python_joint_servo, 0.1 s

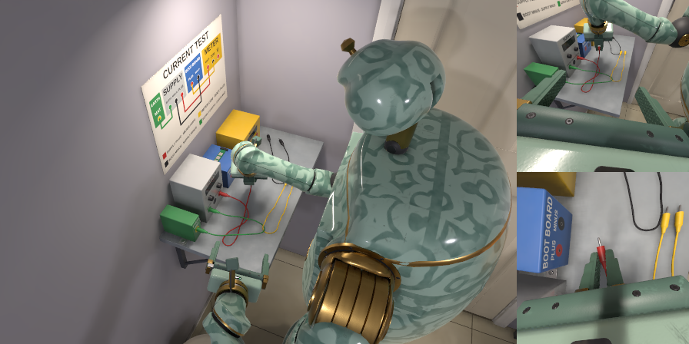R joints 13 4 -13 103 31 -138 129, 419 -278 60, 13 -43 -89, -95 -32 1, 11. L joints 7 57 -45 133 -107 26 -62, 296 69 190, 27 -91 -32, -95 -21 -21, 110. Torso joints 439. Base. Camera 67 514 993, 26 -64 -72, -93 -38 0
right.servo_j([0.224, 0.069, -0.229, 1.799, 0.541, -2.413, 2.254])
right.gripper.move(0.011)
left.servo_j([0.126, 1.001, -0.783, 2.324, -1.862, 0.448, -1.079])
left.gripper.move(0.110)
torso.move(0.439)
base.move(0.000, 0.000, 0.000)

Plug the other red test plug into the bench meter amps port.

right.servo_j([0.188, 0.225, -0.246, 1.930, 0.676, -2.352, 2.040])
right.gripper.move(0.000)
left.servo_j([0.126, 1.001, -0.783, 2.324, -1.863, 0.448, -1.077])
base.move(0.000, 0.000, 0.001)
